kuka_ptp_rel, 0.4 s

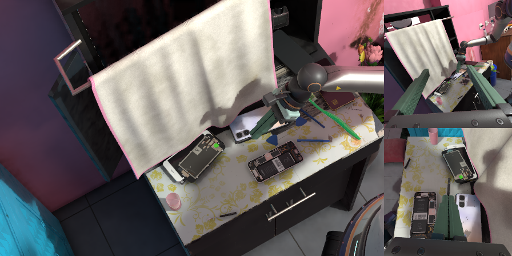R joints -11 47 4 118 -119 64 -22, 422 -289 84, 51 38 -77, 60 -80 0, 1. L joints 23 51 -8 107 134 -71 105, 403 156 350, 5 -100 -7, -97 -3 -24, 80. Torso joints 292. Camera 221 357 1518, 23 -39 -89, -95 -29 -12

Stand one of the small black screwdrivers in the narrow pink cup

R: PTP_REL {A1 6.82, A2 1.05, A3 -2.19, A4 1.46, A5 0.23, A6 4.73, A7 4.78}
R: GRIP(0.0)
L: PTP_REL {A1 -0.05, A2 0.01, A3 0.01, A4 0.04, A5 -0.01, A6 0.03, A7 -0.02}
